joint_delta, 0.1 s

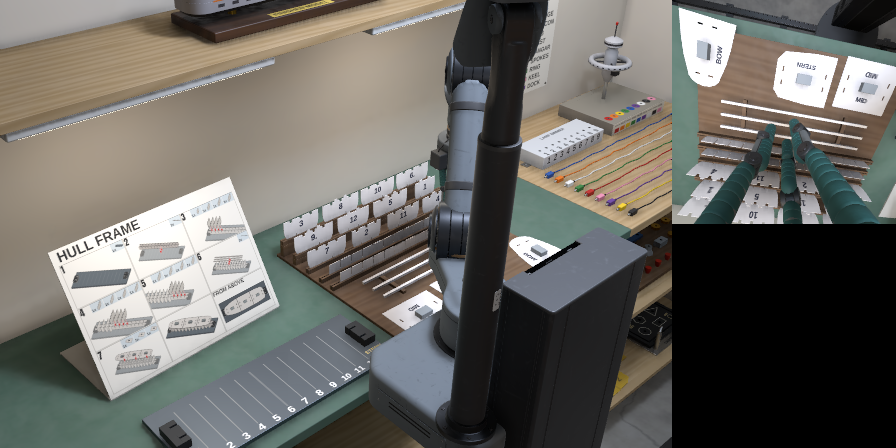R joints 33 15 29 102 -16 57 -116, 435 -360 139, -1 0 -100, -80 60 0, 26. Torso joints 808. Base. Camera -615 911 1125, 64 -56 -53, -65 -76 1

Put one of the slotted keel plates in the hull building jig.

R500474527480509486436500
